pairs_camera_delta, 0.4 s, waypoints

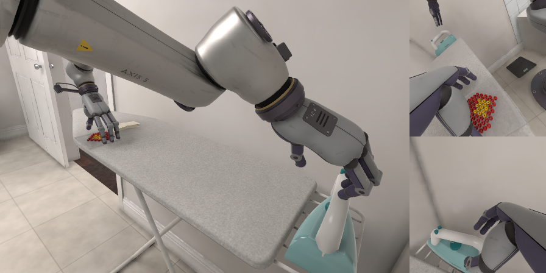R 199 53 376, 27 63 73, 79 29 -54, 58, tips 16 14 137, 26 89 138, 5 89 138, -15 89 134. L -390 -6 827, -5 92 40, -74 -30 60, 106, tips 16 28 127, 30 -129 129, 6 -130 128, -19 -129 125. Camera 1246, 7 -92 -40

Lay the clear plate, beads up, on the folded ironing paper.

R: position x=+0 y=+0 z=+0 grip=-1 thumb thumb_x=+0 thumb_y=-1 thumb_z=+0 index index_x=+0 index_y=+1 index_z=+0 middle middle_x=+0 middle_y=+1 middle_z=+0 ring ring_x=+0 ring_y=+0 ring_z=+0 | L: position x=-1 y=+11 z=+5 rotation rx=+0.0 ry=+0.0 rz=+0.0 thumb thumb_x=+0 thumb_y=-2 thumb_z=+1 index index_x=+0 index_y=+1 index_z=+0 middle middle_x=+0 middle_y=+2 middle_z=+1 ring ring_x=+0 ring_y=+0 ring_z=+0
